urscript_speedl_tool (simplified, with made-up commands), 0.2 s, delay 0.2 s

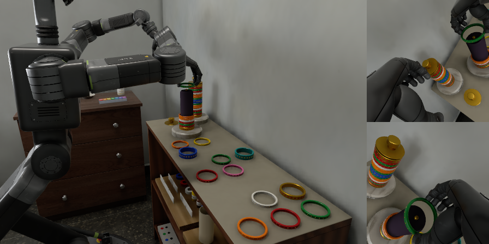R 13 232 1167, 0 100 0, 88 0 47, 64, tips 15 8 125, 21 88 125, 4 86 125, -13 81 121, -27 83 109. L -103 144 1360, 0 100 0, -98 0 18, 67, tips 15 -6 124, 21 -88 125, 4 -88 125, -13 -88 121, -27 -90 108. Base. Camera 475, 0 34 94, 100 1 0

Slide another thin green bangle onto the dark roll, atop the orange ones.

right: speedl(in_tool([0.001, -0.001, 0.089, 0.00, 0.02, 0.00]), a=5)
right: rq_move(125)
right: set_thumb([0.000, 0.000, 0.000])
right: set_index([0.000, 0.000, 0.000])
right: set_middle([0.000, 0.000, 0.000])
right: set_ring([0.000, 0.000, 0.000])
right: set_little([0.000, 0.000, 0.000])
left: speedl(in_tool([0.000, 0.000, 0.000, 0.00, 0.00, 0.00]), a=5)
left: rq_move(76)
left: set_thumb([0.000, 0.000, 0.000])
left: set_index([0.000, 0.000, 0.000])
left: set_middle([0.000, 0.000, 0.000])
left: set_ring([0.000, 0.000, 0.000])
left: set_little([0.000, 0.000, 0.000])
set_base([0.000, 0.000, 0.00])
